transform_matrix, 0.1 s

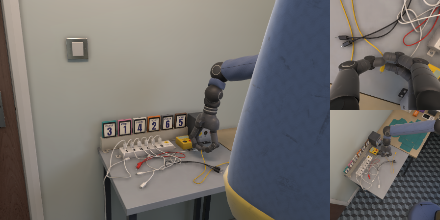R 739 -581 40, 4 13 -99, 100 3 5, 0, tips 0 -11 158, 15 5 158, -15 11 161. Base. Camera 47 349 602, 67 -67 -31, -69 -72 4
matrix: -0.038 0.998 0.041 0.739 0.991 0.032 0.128 -0.581 0.126 0.046 -0.991 0.040; gripper: 0.000; thumb: 0.000 -0.011 0.158; index: 0.015 0.005 0.158; middle: -0.015 0.011 0.161
base: 0.000 0.000 0.000

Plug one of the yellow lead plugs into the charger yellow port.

matrix: 0.073 0.986 0.149 0.783 0.956 -0.112 0.270 -0.551 0.283 0.123 -0.951 0.047; thumb: 0.000 -0.003 0.154; index: 0.015 0.001 0.156; middle: -0.015 0.001 0.156
